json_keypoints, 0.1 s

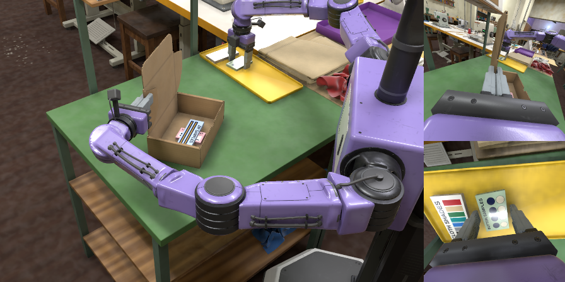R 496 -567 18, 0 0 -100, -86 50 0, 67. L 635 -13 187, -6 -100 -5, -100 6 3, 5. Base. Camera 226 894 884, 18 -74 -65, -96 -26 3
{"right": {"points": [495.5, -566.8, 138.5, 533.5, -588.9, 18.7, 458.3, -545.2, 18.3]}, "left": {"points": [641.7, 106.9, 193.6, 622.3, -12.0, 187.6, 647.4, -13.4, 186.9]}, "base": [0.0, 0.0, 0.000]}

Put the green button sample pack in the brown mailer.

{"right": {"points": [495.9, -567.0, 137.3, 521.8, -582.1, 17.4, 470.5, -552.3, 17.2]}, "left": {"points": [642.7, 106.6, 189.7, 626.1, -12.4, 182.5, 646.0, -13.5, 182.0]}}
